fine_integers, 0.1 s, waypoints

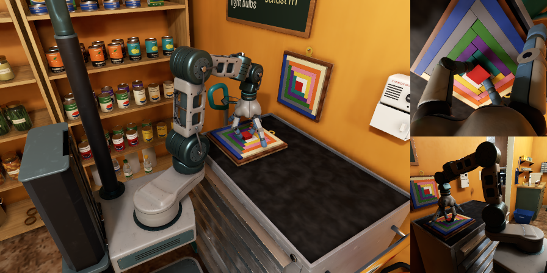R 502 165 1004, 0 -1 -100, 100 5 0, 37, tips 0 -28 157, 119 0 143, 0 27 158, -116 0 145. Base. Camera -34 -585 1567, 35 77 -54, 90 -43 -2
50188,16508,100393,21665,22708,-117,3662,0,-2814,15714,11914,0,14256,0,2748,15782,-11573,0,14473,0,0,0

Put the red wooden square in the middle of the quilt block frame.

50188,16508,100393,21576,22829,-28,3547,0,-2914,15714,12000,0,14211,0,2648,15782,-11577,0,14468,1,0,-8
